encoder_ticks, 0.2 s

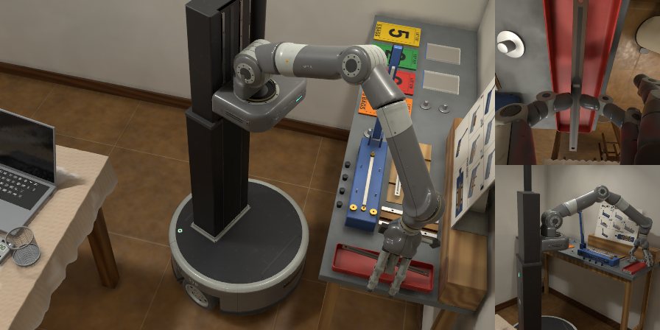R joints -2 58 -27 73 0 72 21, 674 -181 55, -14 -6 -99, 39 -92 0, 8, tips 0 -19 158, 30 95 176, 0 13 160, -30 99 175. Torso joints 783. Base. Camera 921 -1196 1495, -40 54 -74, 79 61 2
2031,2711,1743,2876,2045,2866,2289,8,0,-19,158,30,95,176,0,13,160,-30,99,175,783,0,0,2048

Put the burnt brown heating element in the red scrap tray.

2034,2721,1746,2875,2052,2853,2293,0,0,-15,155,30,95,176,0,6,157,-30,99,175,783,0,0,2048
